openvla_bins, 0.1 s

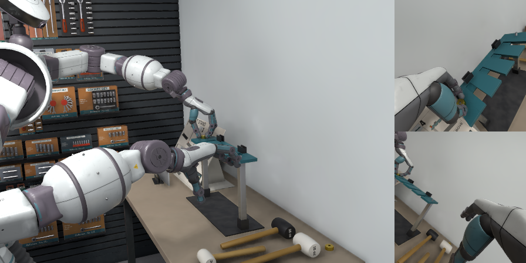R 55 135 1182, 49 71 51, 64 -69 34, 119, tips 21 -14 152, 30 130 154, 6 130 155. L 25 9 1800, 3 97 23, -100 3 3, 15, tips 25 -40 152, 30 -77 155, 5 -74 154. Base. Camera 693, -4 -98 -22

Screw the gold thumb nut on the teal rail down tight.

128 128 128 128 128 128 255 128 128 128 128 128 128 128 128 128 128 128 128 128 128 128 0 130 141 134 128 118 133 128 124 130 128 128 128
